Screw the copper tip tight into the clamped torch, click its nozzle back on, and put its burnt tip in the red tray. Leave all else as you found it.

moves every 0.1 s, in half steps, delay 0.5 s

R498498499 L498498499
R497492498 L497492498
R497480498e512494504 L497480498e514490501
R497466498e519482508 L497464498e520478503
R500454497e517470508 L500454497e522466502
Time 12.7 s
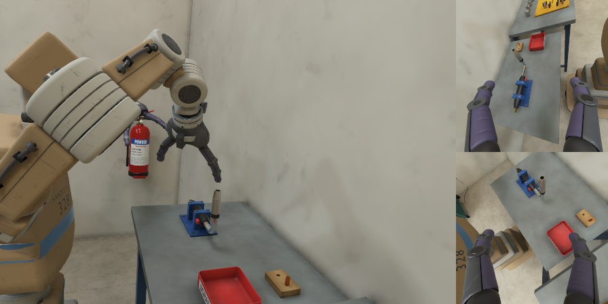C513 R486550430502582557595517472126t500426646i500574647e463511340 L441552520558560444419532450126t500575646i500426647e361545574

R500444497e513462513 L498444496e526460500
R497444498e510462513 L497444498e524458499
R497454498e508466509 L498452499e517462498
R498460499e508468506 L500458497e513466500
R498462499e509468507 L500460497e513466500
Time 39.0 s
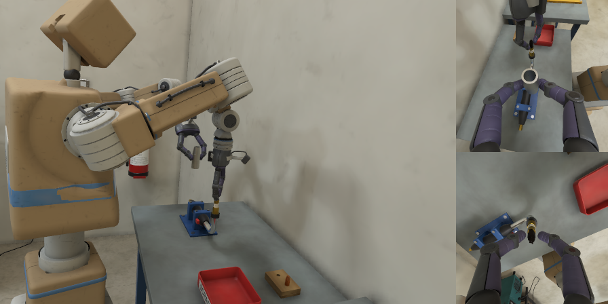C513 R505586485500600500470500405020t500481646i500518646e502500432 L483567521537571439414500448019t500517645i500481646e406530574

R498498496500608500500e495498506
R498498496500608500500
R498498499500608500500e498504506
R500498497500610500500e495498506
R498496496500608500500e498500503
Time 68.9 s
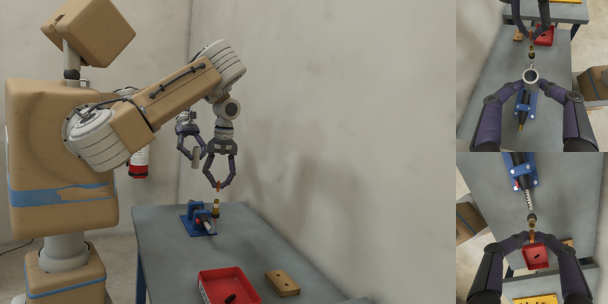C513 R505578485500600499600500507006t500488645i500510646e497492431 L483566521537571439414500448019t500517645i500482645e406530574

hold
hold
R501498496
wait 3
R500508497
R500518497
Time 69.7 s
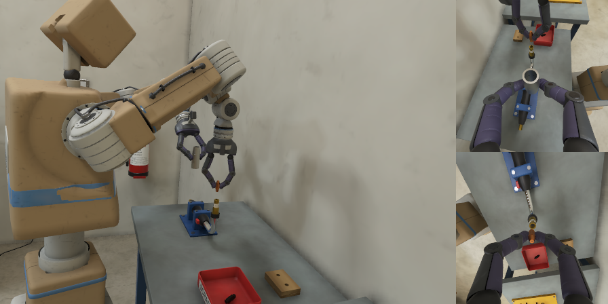C513 R505578485500600500600500507006t500488645i500511646e497492431 L483566521537571439414500448019t500517645i500482645e406530574

R500524497
R500522497
R498516496
R498510496
R498508496
R500506497
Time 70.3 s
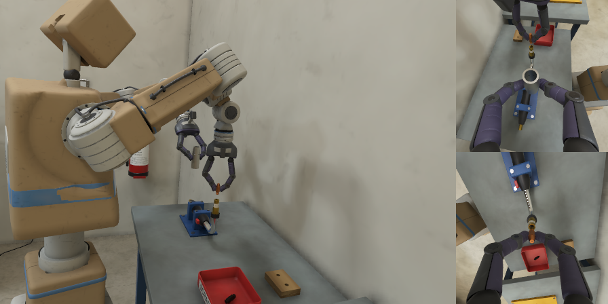C513 R505581485500600500600500507006t500488645i500511646e498494432 L483566521537571439414500448019t500517645i500482645e406530574

hold
hold
R501500496501544498500
R501500496500588500500
R499500494500606500500
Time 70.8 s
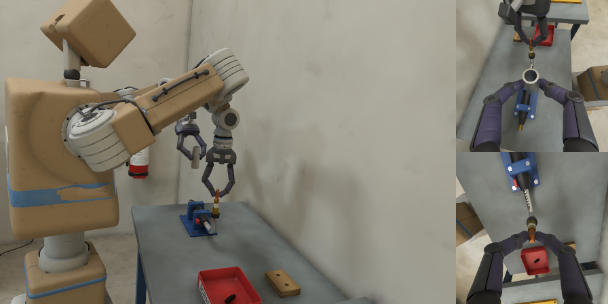C513 R505585485500600500600500507006t500488645i500510646e499496432 L483566521537571439414500448019t500517645i500482645e406530574

R499500494500608500500e509516502
R499500494500610500500e503510502
R500500497500608500500e500506503
R500500497500608500500e502508504
R499500494501606498500e500502503
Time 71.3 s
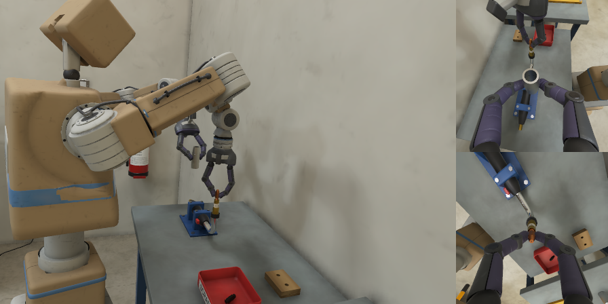C513 R505585485500600500594500467006t500488645i500510646e501498432 L483566521537571439414500448019t500517645i500482645e406530574

R499500494501610498500e500500500
R501500496500608500500e499502504
R500500497500608500500e498502506
R498500496500610500500
R499500494500608500500e500506503
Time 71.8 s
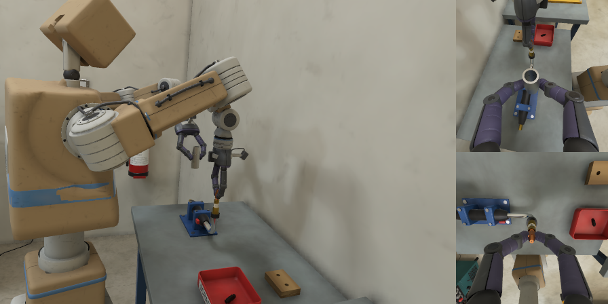C513 R505585485500600500522500402006t500488645i500510646e502500432 L483566521537571439414500449019t500517645i500482645e406530574

R499500494500606500500e498502503
R498500496500606500500e496500505
R500500497500608500500e499502504
R500500497500608500500e499502504
R498500496500606500500
